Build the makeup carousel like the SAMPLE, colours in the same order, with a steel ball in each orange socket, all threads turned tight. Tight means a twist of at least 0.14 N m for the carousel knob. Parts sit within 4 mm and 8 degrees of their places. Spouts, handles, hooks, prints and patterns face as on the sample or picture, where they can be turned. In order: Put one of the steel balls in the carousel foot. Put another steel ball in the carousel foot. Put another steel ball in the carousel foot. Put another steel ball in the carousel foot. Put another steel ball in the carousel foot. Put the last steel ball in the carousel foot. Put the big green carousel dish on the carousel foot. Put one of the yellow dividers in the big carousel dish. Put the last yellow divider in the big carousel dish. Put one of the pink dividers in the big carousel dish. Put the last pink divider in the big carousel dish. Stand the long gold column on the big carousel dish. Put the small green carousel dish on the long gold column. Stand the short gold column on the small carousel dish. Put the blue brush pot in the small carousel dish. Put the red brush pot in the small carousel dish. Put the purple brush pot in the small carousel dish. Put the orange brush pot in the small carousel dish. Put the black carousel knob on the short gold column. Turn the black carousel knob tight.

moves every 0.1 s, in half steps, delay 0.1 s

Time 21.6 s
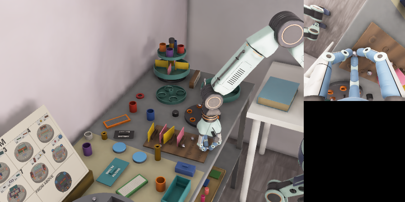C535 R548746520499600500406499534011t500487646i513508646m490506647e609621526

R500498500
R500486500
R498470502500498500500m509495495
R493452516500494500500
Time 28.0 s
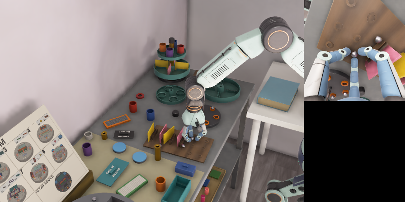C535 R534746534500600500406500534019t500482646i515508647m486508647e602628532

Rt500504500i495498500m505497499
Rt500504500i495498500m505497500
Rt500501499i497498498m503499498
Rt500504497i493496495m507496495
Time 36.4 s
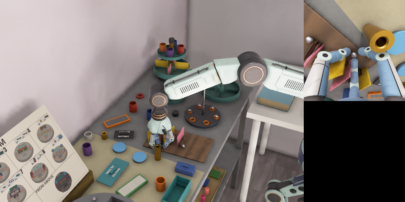C535 R500746524500600500402500517020t500482646i516509647m484509647e583658526

Rt500504501m504497500
Rt500504500i495497500m504497500
Rt500501500i499500500m505497500
Rt500504498i496497497m504497497
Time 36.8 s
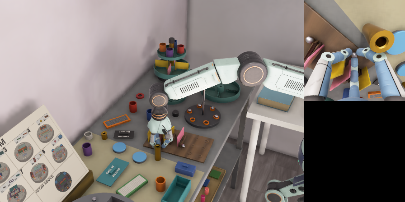C535 R500746524500600500402500517013t500485647i512507647m487508647e583658526

Rt500507497i491495495m508495495
Ri492496496
Rt500506497m506496496
hold
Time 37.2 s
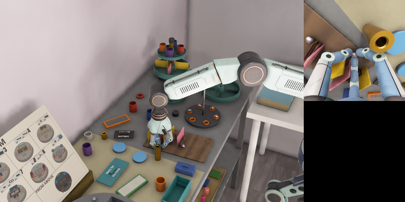C535 R500746524500600500402500517011t500486647i512507647m488507647e583658526

hold
R498492498
R496484499
R496472501
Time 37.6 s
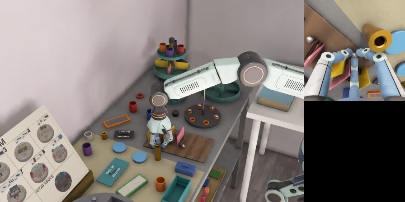C535 R499745524500600500402500517012t500486646i511507647m488507646e583658526

R498462500
R505452503
R514444509500498500500
R538452527500496500500
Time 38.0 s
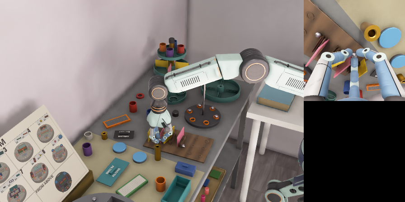C535 R500736524499600500401499517012t500486646i511507647m488507646e584655526

R564468541500494498500
R581480552500492498500i493495496m507496497
R585492555500492500500t500506497i492494495m508496496
R588498557500492500500t500507497i491494495m509495496
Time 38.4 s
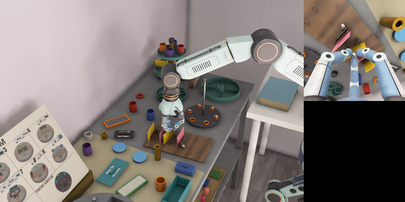C535 R514730534499600500401499512012t500486646i511507646m488507646e593639531

R588500557502492498500i491494495m510495495
R588500557502492498500
R588500557500494498500
R585504555500494498500m509495495
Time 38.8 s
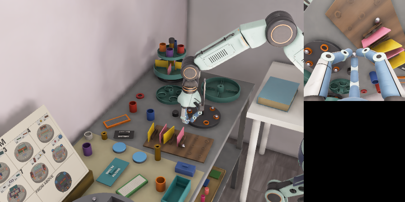C535 R533730547499600500400499506011t500486647i511506646m488507646e606625536

R583512554500492498500m508495496
R571524544500492498500m509495495
R555532535
R531530520502498500500t500506497i492495496m508496496
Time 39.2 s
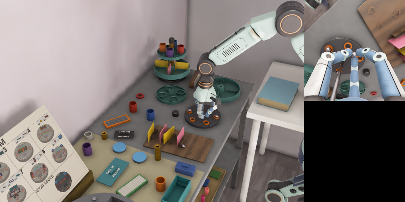C535 R549734558500600499400500501011t500486647i511506646m488507646e615618540

R512524508502498500500t500505498i494496497m506497497
hold
R500504500
R500500500i493496496
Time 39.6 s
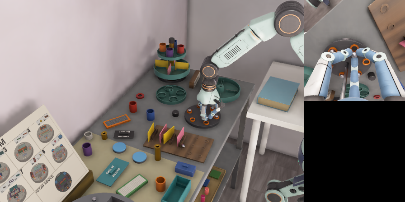C535 R552738560500600500400500500012t500486647i512506647m488507646e615618542

hold
hold
R500504500
R500510500
R498518502
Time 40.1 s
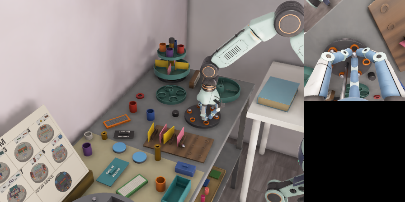C535 R552738560500600500400500500012t500486647i512506646m488507646e615618542

R498522502
R500518500
R502512500
hold
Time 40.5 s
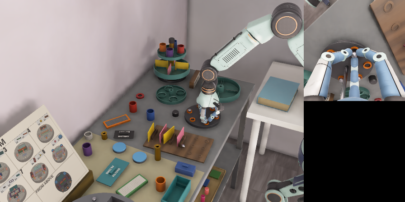C535 R552742560500600500400500500012t500486647i512506646m488507646e613620542

hold
hold
Rt500503499i497498499m503498499
R498498500t500499500i499500500m501500500
R498496500t500498500i502501500m498501500
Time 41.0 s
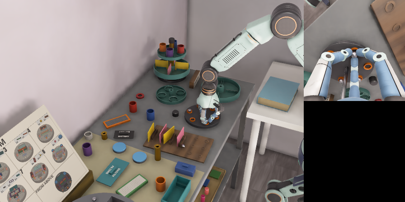C535 R552743560500600500400500500012t500486647i512507647m488507647e612621543

R500492500t500496500i504502500m496502500
R500482498500498500500t500490499i509505499m491505499
R497472495500496500500t500484500i515509500m485508500
R486466481500488500500m488507500
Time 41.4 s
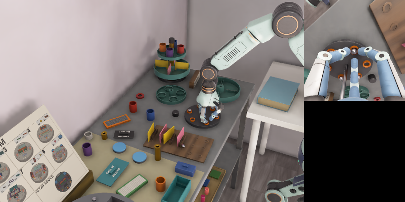C535 R552740560500600500400500499026t500478647i517510646m482510646e613620542

R472464463500478500500t500492500
R460468449500468500500
R455472442500464498500
R453474441500464498500
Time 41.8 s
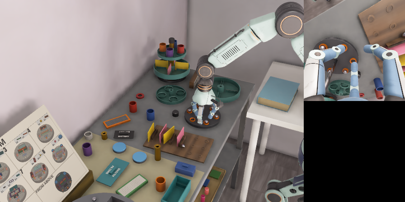C535 R545732551500600501402500480049t500467647i528516647m472516647e614618538

R453474441498464500500
R452476439498462500500
R452480439500462500500
R450488439500462502500
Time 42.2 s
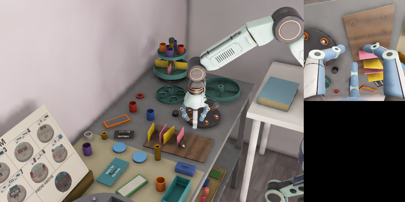C535 R535727538501600500412501453049t500467647i528516647m472516647e610620533

R452498439498464502500
R455518442498464500500
R460540449500464500500
R474552467500466500500
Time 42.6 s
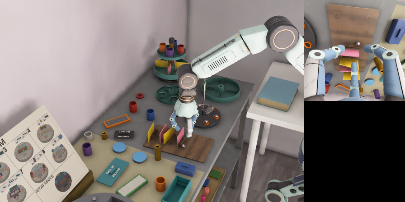C535 R525729524500600500428500431049t500467647i528516647m472516647e604626528

R486552483498472500500
R494544493498482502500
R500530498500490502500
R500514500
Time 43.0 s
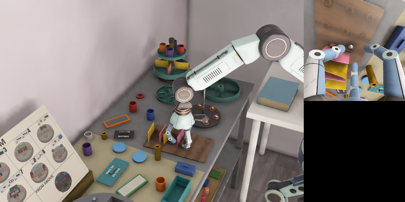C535 R522739521500600500442500419049t500467647i528516647m472516647e598633526

R500504500500498500500
hold
hold
R500508500
R500514500
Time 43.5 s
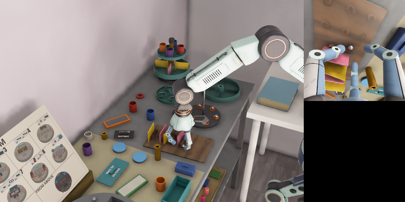C535 R522740521500600500443500418049t500467647i528516647m472516647e597633526

R500522500
R500528500
R500524500
R500514500
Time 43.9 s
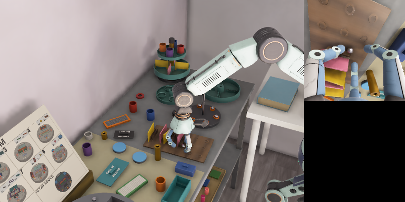C535 R522745521500600500443500418049t500467647i528516647m472516647e595636526

hold
R500502500
hold
hold
hold
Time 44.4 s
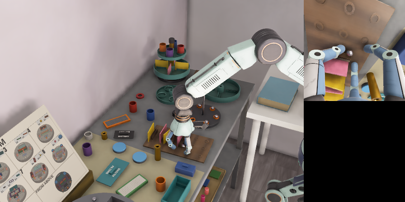C535 R522746521500600500443500418049t500467647i528516647m472516647e595636526

Rt500505500i495497500m504498500
hold
Rt500505500m504498500
Rt500505500i495497500m504497500
Rt500505500i495497500m504497500
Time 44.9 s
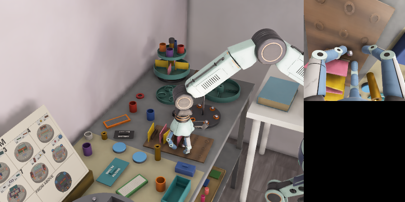C535 R522746521500600500443500418039t500473647i524514647m476514646e595636526

Rt500505500m504497500
Rt500505500i495497500m504498500
Rt500505500i495497500m504498500
Rt500505500i495497500m504498500
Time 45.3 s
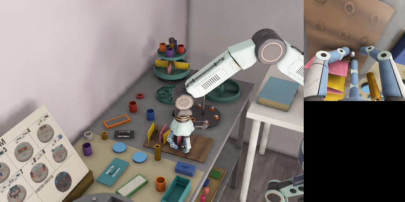C535 R522746521500600500443500418027t500479647i518511647m480511647e595636526

Rt500505500i495497500m504498500
Rt500505500i495497500m504498500
Rt500505500i495497500m504498500
Rt500505500i495497500m504497500
